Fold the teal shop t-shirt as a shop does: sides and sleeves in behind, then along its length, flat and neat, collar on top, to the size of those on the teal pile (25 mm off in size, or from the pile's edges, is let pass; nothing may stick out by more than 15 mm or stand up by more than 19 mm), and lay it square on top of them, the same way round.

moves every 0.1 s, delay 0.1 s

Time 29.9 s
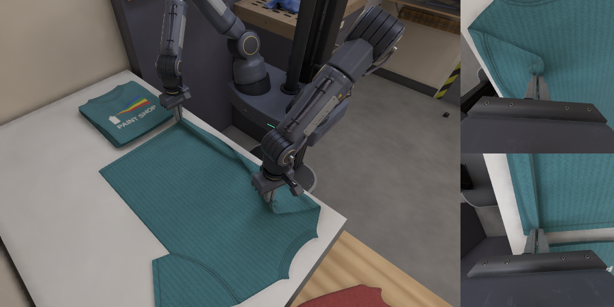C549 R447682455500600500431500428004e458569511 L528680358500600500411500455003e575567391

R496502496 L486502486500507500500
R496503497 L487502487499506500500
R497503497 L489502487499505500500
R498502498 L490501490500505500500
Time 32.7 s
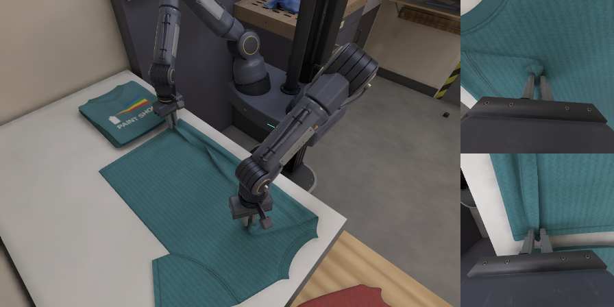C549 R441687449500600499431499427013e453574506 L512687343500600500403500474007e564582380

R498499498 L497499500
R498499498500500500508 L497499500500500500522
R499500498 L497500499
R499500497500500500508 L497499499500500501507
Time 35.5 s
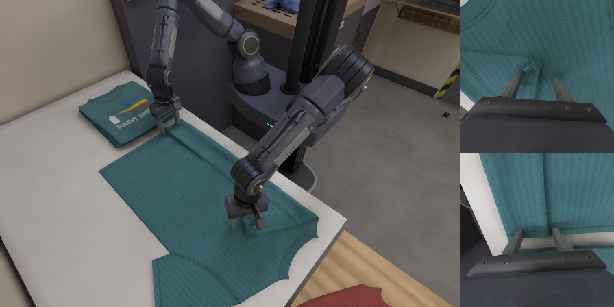C549 R439686447500600500431500427062e452575504 L509687344500600500403500475066e562583380

R500494501 L500503517501502500500
R500493501 L500503517501502500500
R501493500 L500502516500503500500
R501493500 L501502514
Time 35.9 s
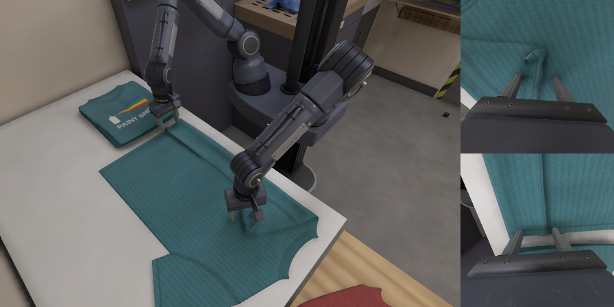C549 R439684447500600500431500427062e453574505 L509689350500600500402500478066e562581382

R500492500 L497501509500501500500
R500492500 L492500503
R500492500 L487500499
R500492499 L486499498
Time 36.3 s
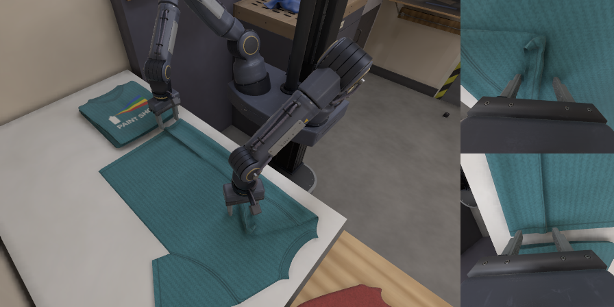C549 R439681447500600500431500427062e454573506 L507689354500600500402500480066e560580383

R499491499 L487499498
R499491499500500500495 L487499498
R498491498 L487500498
R496490495500500500491 L486500498
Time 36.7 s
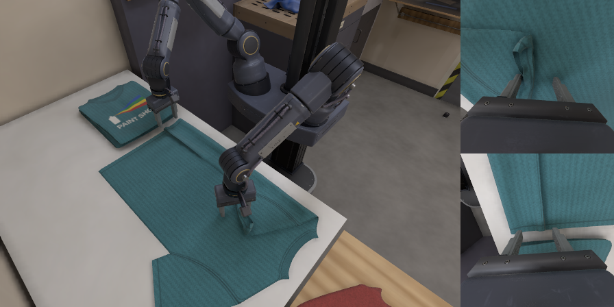C549 R438678446500600500431500427062e455572507 L501689353500600500402500480066e557583382

R493490493 L486499497
R492490492500500500486 L486498498
R492491492 L486498498
R492492491500500500496 L487498498
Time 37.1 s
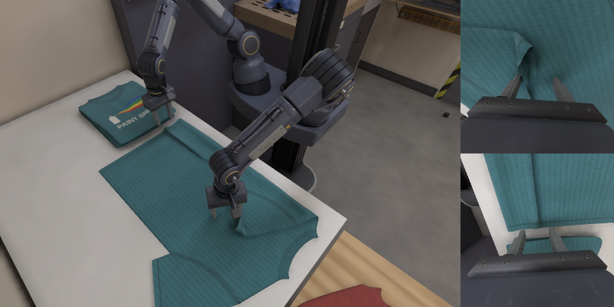C549 R435674443500600500431500427048e455572506 L495689352500600500402500480066e552586382

R492494491 L488497496
R492495491500500501497 L489496495500500500497
R492496492e494508495 L490493492
R492497492500500500497e493508495 L491488491500500500491
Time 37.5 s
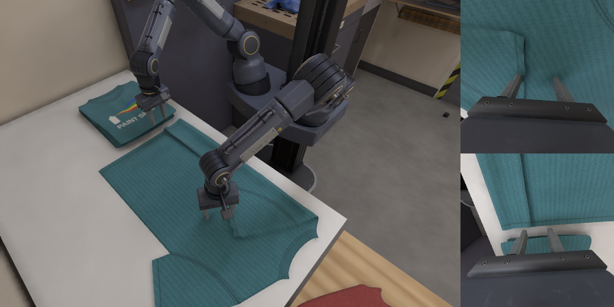C549 R431671439500600500431500427041e454573504 L490688350500600501402500480066e549589382

R492498493 L493484490
R492497492500500500497 L493481489500500500485
R493498493 L494480488500499500500
R493498493 L493480487500499500494
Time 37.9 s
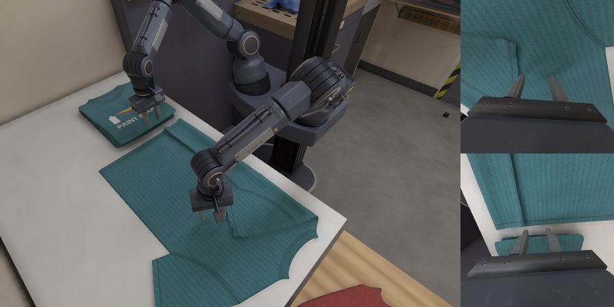C549 R428670436500600500431500427035e452576502 L486682345500600501402501480051e547591382

R493498493 L495483487500499500500
R493499493500500500496 L497486485499499500493
R494499493 L501488482499498500500
R494498493 L505488478500498500492
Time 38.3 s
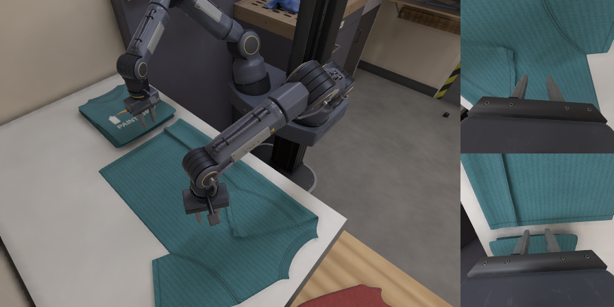C549 R424670433500600500431501427031e451578499 L483675339500600500402501479038e545593382

R495499494 L508489475500498500500
R496499495 L509491473500497500500
R497499497 L508494479
L505497491
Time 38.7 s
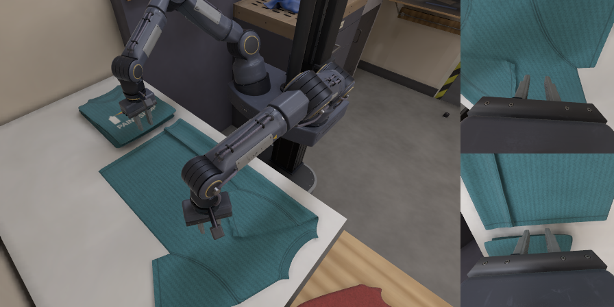C549 R422670430500600500431501427031e449580497 L485671329501600501403501475030e544599379

hold
hold
hold
R501497500 L501497501
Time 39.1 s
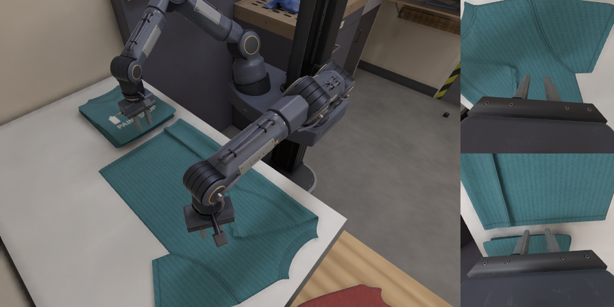C549 R421670430500600500431500427031e449581496 L486670326501600501403501474030e544600378

R501491500e499493499 L501490501e498493501
R501482501e499484499 L501482501e498484501
R501475501e499478500 L501475501e499479500
R501473501e500478500 L501473501e499479500
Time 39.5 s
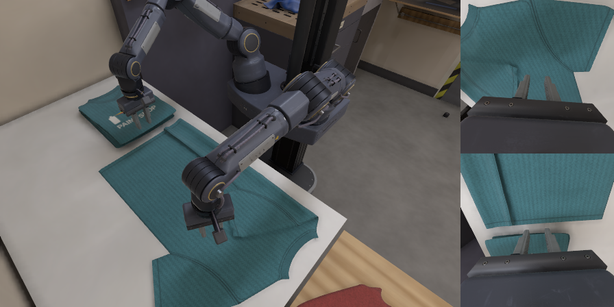C549 R421666429500600500431500427031e449577497 L486666326501600500403501474030e543596379

R500473500e501477499 L501473500e499479500
R501475500e500478499 L501475501e498479500
R501476501e500478499 L501476501e499479500
R501477501e499478499 L501477501e499479500
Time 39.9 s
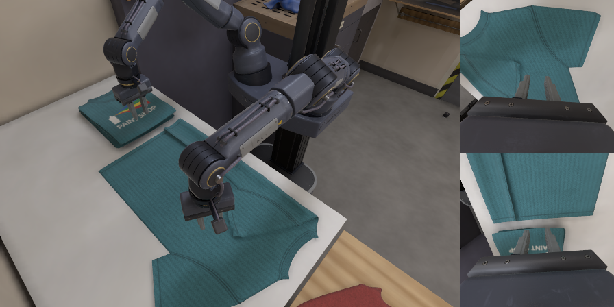C549 R421655429500600500431500427031e450567497 L486655326501600500403501474030e543586379

R501482501e498481498 L501483501e499482499
R501490501e498488498 L501490501e499489499
Re499497498 Le499497500
hold
